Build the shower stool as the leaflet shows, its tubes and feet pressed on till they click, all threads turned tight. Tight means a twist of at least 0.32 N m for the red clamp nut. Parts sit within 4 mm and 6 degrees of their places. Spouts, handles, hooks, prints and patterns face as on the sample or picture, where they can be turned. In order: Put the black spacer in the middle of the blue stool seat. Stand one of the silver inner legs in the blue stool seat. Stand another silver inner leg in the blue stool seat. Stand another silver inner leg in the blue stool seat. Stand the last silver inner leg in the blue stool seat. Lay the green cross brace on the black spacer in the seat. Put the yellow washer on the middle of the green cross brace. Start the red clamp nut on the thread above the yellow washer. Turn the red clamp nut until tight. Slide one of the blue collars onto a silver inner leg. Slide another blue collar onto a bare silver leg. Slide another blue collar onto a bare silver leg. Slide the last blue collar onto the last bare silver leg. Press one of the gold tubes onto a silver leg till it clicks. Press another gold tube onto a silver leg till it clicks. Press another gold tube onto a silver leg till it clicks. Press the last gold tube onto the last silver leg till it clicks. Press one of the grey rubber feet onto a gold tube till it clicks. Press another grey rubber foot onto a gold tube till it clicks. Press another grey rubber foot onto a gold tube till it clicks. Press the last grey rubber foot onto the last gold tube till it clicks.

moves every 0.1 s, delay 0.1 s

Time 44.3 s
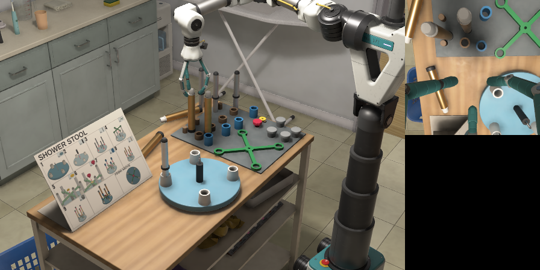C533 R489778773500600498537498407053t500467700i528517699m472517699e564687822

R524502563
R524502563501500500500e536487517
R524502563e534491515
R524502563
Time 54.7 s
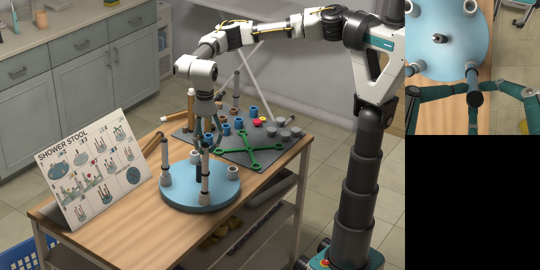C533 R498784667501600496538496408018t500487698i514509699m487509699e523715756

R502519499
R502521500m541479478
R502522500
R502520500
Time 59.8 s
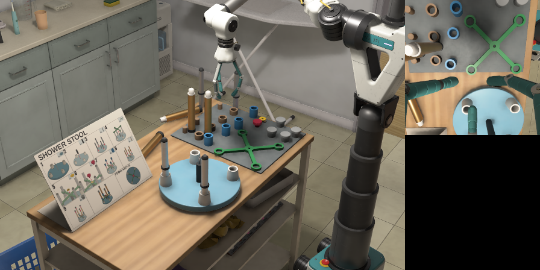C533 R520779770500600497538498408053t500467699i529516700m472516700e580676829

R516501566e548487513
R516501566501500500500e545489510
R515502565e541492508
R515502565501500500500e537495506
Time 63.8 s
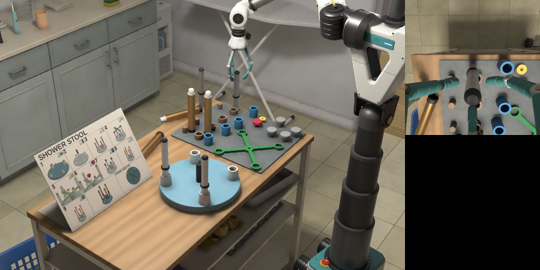C533 R535802845499600500539500408041t500473699i523513700m477513700e614684837

Rt500512500i489494500m511494500
Rt500505499i493496498m507496498
Rt500518494i477487491m523487491
Rt500530487i462478480m538478480
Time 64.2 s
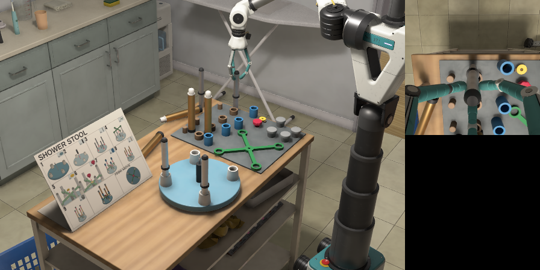C533 R536802845499600500539500408020t500483699i514508699m486508699e615684837

Rt500538481i453473471m546473471
Ri453473471m547473471
Rt500536483i451471469m548472469
Ri451470468m549471468
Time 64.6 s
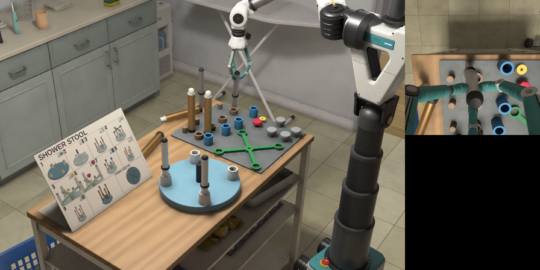C533 R536802845499600500539500408017t500487696i514509699m487508699e615684837

Ri450470468
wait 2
R500489498
R500477497
R500463493
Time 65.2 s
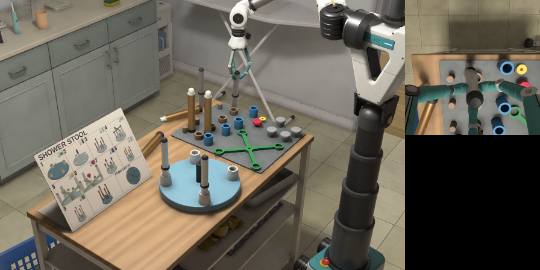C533 R535800845499600500539500408017t500487696i514509699m487508699e615682837

R499454485e505484497
R497458468
R495468452
R493480439
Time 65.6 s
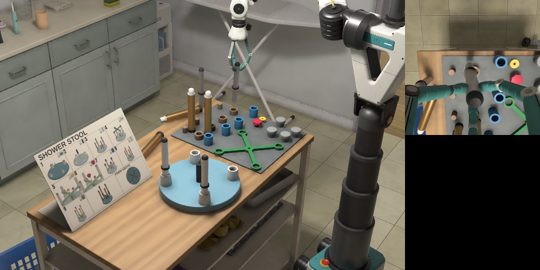C533 R535786836499600500538500408017t500487696i514509699m487508699e618675836

R492488434e481492498
R492492432
R492493432
R491493432
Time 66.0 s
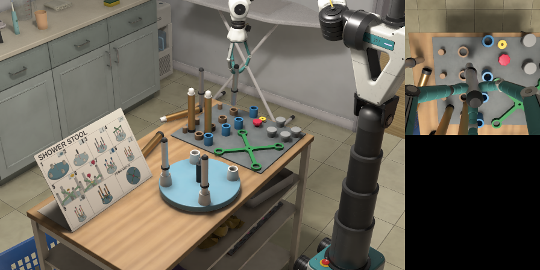C533 R532782814499600500539501408017t500487696i514509699m487508699e611670835

R489493432e464502497
R486493433t500535485i449471467m550471467e459507496
R483493434e454510494
R480493435e450512492
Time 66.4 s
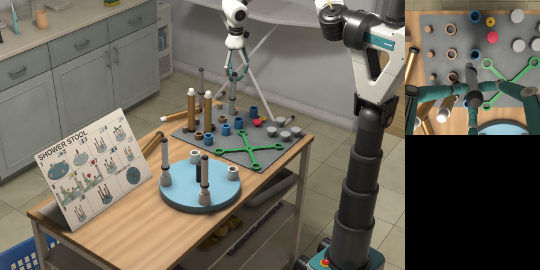C533 R528781794499600500539501408017t500487697i514509699m487508699e599671833

R476493436499500500500e448515490
R472492438e445520487
R469492440e444523484
R466492442e443525480
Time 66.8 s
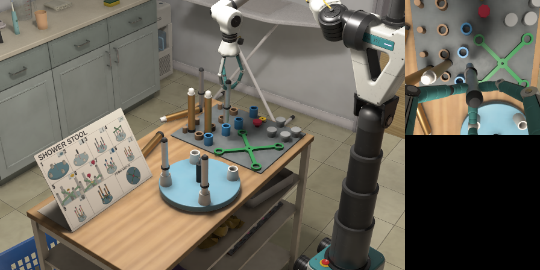C533 R518778770499600500539500408017t500487697i514509699m487508699e580677829

R464493443e443529476
R462493444
R461493445
R460493446
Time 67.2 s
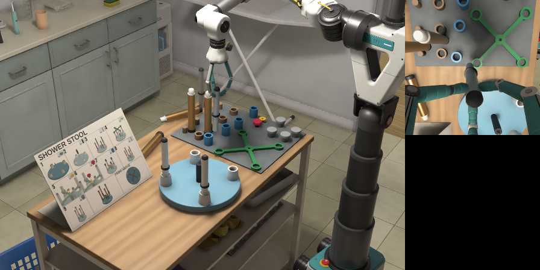C533 R505776751500600500539500408017t500487697i514509699m487508699e561687820

R461493447
R463497451
R468502457
R479510470t500534485m551472467
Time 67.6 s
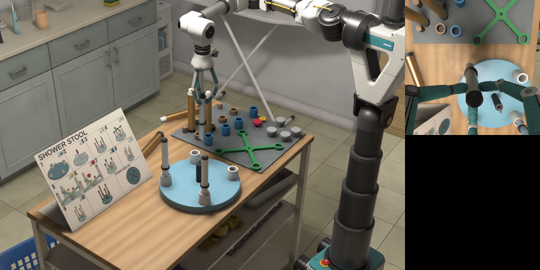C533 R493775736500600500539500408017t500487697i514509699m487508699e545698806

R489514483
R497512494
hold
hold
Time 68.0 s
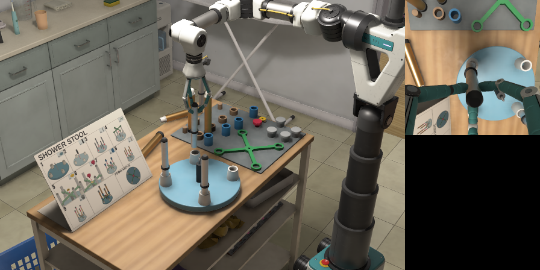C533 R488780730500600500539500408017t500487697i514509699m487508699e542701802

hold
hold
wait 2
R503498501
R504498502
